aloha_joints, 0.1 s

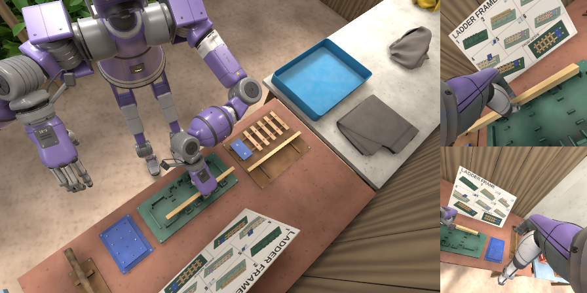R joints 112 59 -44 127 -101 109 -122, 431 -219 1182, 0 0 -100, 100 0 0, 96, tips 15 -12 123, 21 106 124, 4 106 125, -13 107 122. L joints 86 26 -75 103 27 -94 84, 540 55 883, -1 0 -100, -96 -28 1, 2, tips 15 -35 124, 16 -58 126, 7 -45 63, -10 -42 56. Torso joints 433. Base. Camera 754 -46 1770, -36 24 -90, 41 91 8
[1.496, 0.458, -1.304, 1.800, 0.478, -1.643, 1.469, 0.02, 0.015, -0.035, 0.124, 0.016, -0.058, 0.126, 0.007, -0.045, 0.063, -0.010, -0.042, 0.056, 1.947, 1.035, -0.773, 2.215, -1.765, 1.894, -2.136, 1.00, 0.015, -0.012, 0.123, 0.021, 0.106, 0.124, 0.004, 0.106, 0.125, -0.013, 0.107, 0.122, 0.433, 0.000, 0.000, 0.000]

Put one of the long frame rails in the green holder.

[1.487, 0.372, -1.329, 1.726, 0.443, -1.635, 1.493, 0.00, 0.017, -0.050, 0.119, 0.019, -0.044, 0.120, 0.007, -0.045, 0.063, -0.010, -0.042, 0.056, 1.947, 1.033, -0.773, 2.216, -1.765, 1.894, -2.134, 1.00, 0.015, -0.012, 0.123, 0.021, 0.106, 0.124, 0.004, 0.106, 0.125, -0.013, 0.107, 0.122, 0.433, 0.000, 0.000, 0.000]
